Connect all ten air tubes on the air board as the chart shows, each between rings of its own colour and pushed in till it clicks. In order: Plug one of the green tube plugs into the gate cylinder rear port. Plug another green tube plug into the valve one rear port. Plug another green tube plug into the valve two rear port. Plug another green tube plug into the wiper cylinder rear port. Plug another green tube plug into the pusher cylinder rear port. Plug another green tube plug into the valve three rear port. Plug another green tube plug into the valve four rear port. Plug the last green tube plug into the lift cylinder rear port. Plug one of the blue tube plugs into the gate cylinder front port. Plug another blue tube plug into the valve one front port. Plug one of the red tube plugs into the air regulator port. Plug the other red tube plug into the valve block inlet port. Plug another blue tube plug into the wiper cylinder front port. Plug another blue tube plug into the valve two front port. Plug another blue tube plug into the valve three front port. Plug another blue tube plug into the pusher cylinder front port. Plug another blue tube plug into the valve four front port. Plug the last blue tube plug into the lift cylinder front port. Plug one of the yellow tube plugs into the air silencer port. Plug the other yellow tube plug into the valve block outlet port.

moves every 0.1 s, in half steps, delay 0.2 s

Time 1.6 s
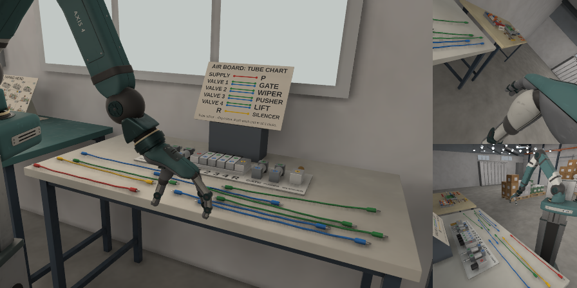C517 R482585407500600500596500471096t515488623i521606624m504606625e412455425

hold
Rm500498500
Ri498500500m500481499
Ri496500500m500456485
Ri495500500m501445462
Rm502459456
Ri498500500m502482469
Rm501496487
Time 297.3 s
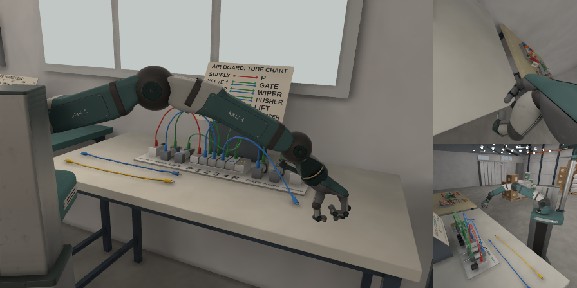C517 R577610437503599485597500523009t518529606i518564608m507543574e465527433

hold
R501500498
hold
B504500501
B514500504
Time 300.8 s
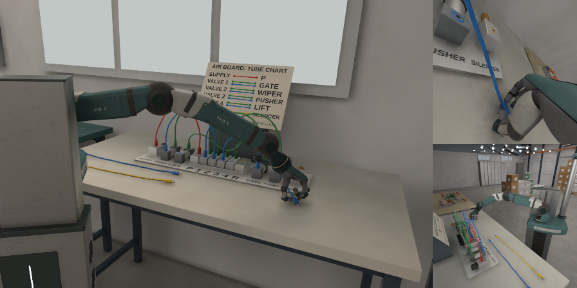C517 R569627499505599484594500533009t518529606i518564608m507543574e459541485

hold
Rt500504500i501495500
hold
Rt500504500i501495500
Ri500495500
Rt500500499i500497499
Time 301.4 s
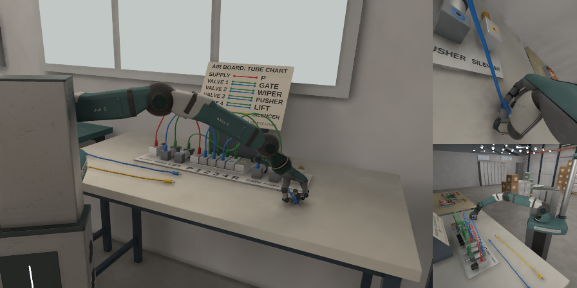C517 R569627499505599484594500533003t518533607i519560608m507543574e459541485

Rt501507496i502492495m500500498
Rt502514491i503487490m500500497
Rt502516491i503485490m500500497
Rt502516492i503484491m500500497
Rm500500497
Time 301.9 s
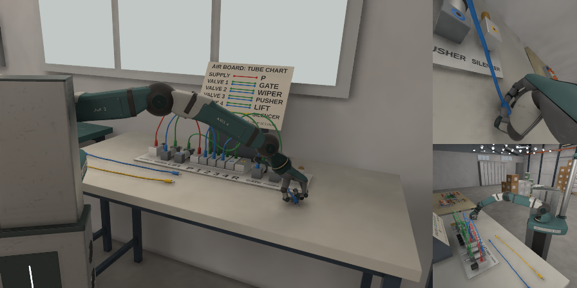C517 R569627499505599484594500533000t518535604i519558607m507543571e459541485

Rm500500497
Ri504484490m500500497
hold
R500498500m500500497
R500486500
R497470501
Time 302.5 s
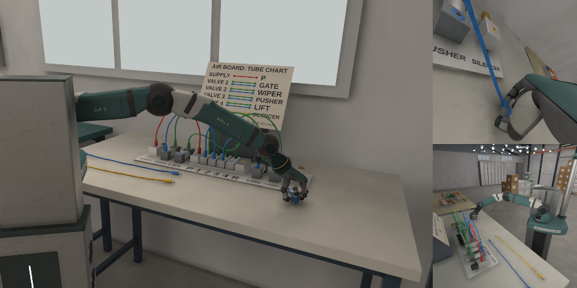C517 R569627499505599484594500533000t518535605i518557608m507543567e459541485

R492458505507506497500m500501498
R488452509513514494500
R482452515519520492500
R478458517523524493500
R474462520527526490500
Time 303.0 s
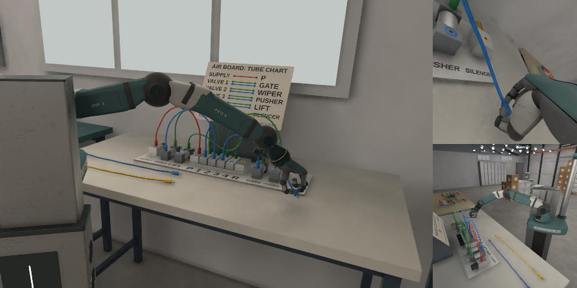C517 R568618501508599490596495526001t518535605i518557608m507544563e456529485

R473462521530526490500
R472460523534528490500
R468460525537530489500
R465462528542530488500
R462464533547530488500
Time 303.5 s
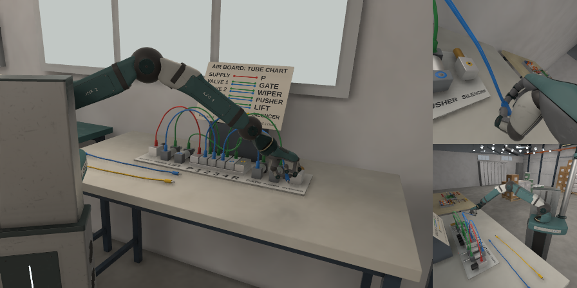C517 R561607507518597515598482498001t518535605i518557608m507544563e448513486

R457468537551530489500
R453472539554528488500i504483489m500501499
R450480545556524489500
R450490549557522490500
R456502558559518491500
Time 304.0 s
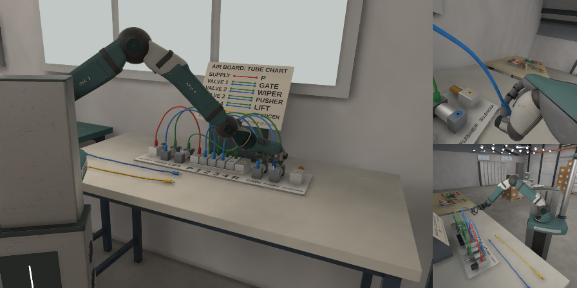C517 R549596519539575553589482459001t518535605i518557608m507545563e440502488

R471512564558514493500
R511526567543506495500
R551538566524500498500
R569538556512498500500
R570532540
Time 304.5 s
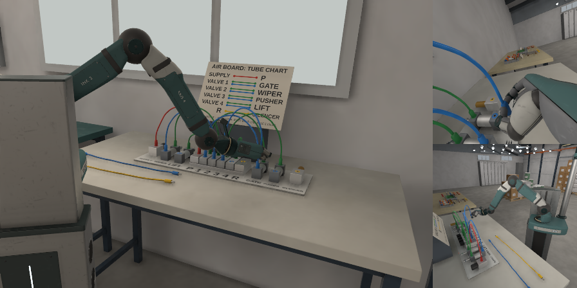C517 R548600537549545575584498446001t518535605i518557608m507545562e445511496

R556520524
R539514512
R521506503
hold
hold
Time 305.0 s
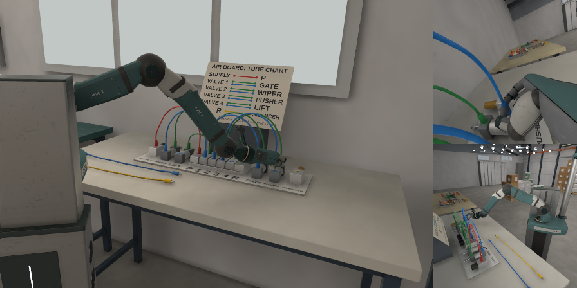C517 R561605544548544576585500447001t518535605i518557608m507545562e451523499

hold
hold
hold
R499508497
R499518495
R500520496
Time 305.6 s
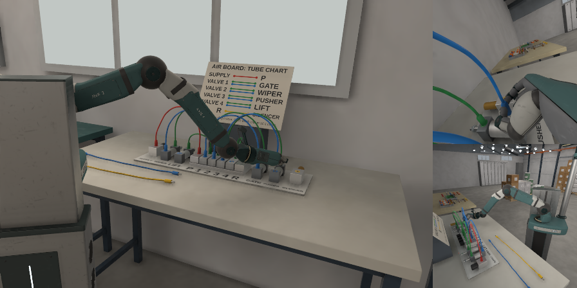C517 R561606543548544576584499446001t518535605i518557608m507545562e451524499

R501516498
R498512499498500496500
R498510499497498493500
R498508499
hold
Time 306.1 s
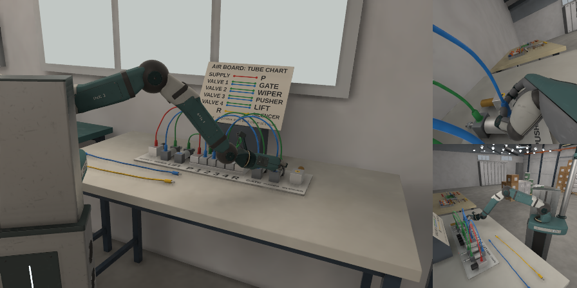C517 R561610543549544575585497447001t518535605i518557608m507545562e452527499

hold
R500510500
R500516500497500501500t501515493i504483488
R499520502
R497522501
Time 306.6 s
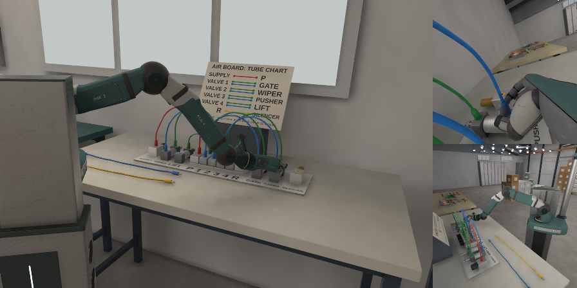C517 R561611542549544575585496447001t519535605i518557608m507545562e453528499

R497526501497500501500
R497530501
R499524502
Rt501516491i504484490
R498514499
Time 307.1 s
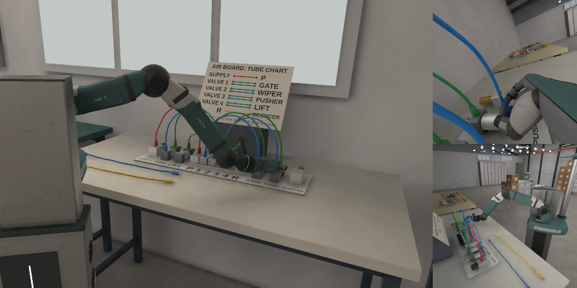C517 R561613543549544575585494448001t519535605i519557607m507545562e453530499

R498506499
R497500501
R497494501
R499494502500500500500
hold
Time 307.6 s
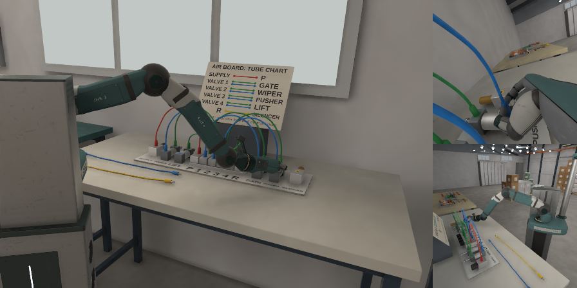C517 R561613543549545575585495448001t519535605i518557608m507545562e453529499

hold
hold
R498496499
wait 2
Rt501508496i502491495
R500498500t501500500i500499500
Rt500498500i500502500
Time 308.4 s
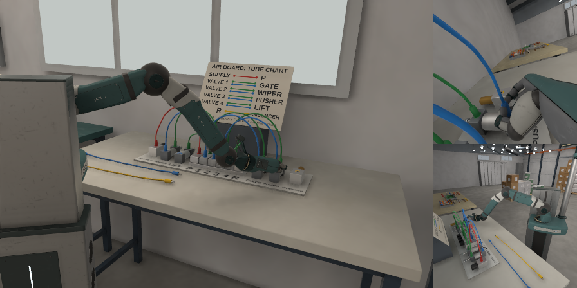C517 R561612543549545575585495448001t518535605i518557608m507545562e453528499

R498500499t500496500i499504499
R493500489t500496499i500504499
R484498476500502500500t500497500
R476488469500504500500t500499500i500503500m500499503
R470480465t500500501m500498507
